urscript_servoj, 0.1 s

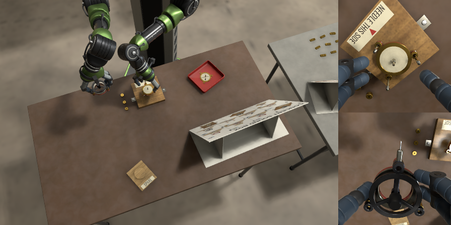R joints -30 21 95 -39 -100 -118, 560 -24 280, 0 0 -100, -71 70 0, 50, tips 0 -34 145, 12 32 147, -12 34 147. L joints -28 -4 96 -39 -100 -81, 412 123 104, 0 0 -100, 25 97 0, 64, tips 0 41 145, 12 -40 147, -12 -40 146. Torso joints 828. Base. Camera 1036 419 1341, -38 -12 -92, -27 96 -1
servoj([-0.5215, 0.3597, 1.6516, -0.6768, -1.7399, -2.0571]) # right
rq_move(153) # right
set_thumb([0.000, -0.034, 0.145]) # right
set_index([0.012, 0.032, 0.147]) # right
set_middle([-0.012, 0.034, 0.147]) # right
servoj([-0.4870, -0.0723, 1.6796, -0.6855, -1.7488, -1.4106]) # left
rq_move(126) # left
set_thumb([0.000, 0.041, 0.145]) # left
set_index([0.012, -0.040, 0.147]) # left
set_middle([-0.012, -0.040, 0.146]) # left
set_torso([0.828])
set_base([0.000, 0.000, 0.0000])

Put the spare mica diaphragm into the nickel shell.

servoj([-0.5218, 0.3601, 1.6526, -0.6773, -1.7410, -2.0576]) # right
rq_move(184) # right
set_thumb([0.000, -0.025, 0.144]) # right
set_index([0.012, 0.026, 0.146]) # right
set_middle([-0.012, 0.025, 0.145]) # right
servoj([-0.4605, -0.0981, 1.7607, -0.6937, -1.7791, -1.4651]) # left
rq_move(125) # left
set_base([0.000, 0.000, -0.0001])
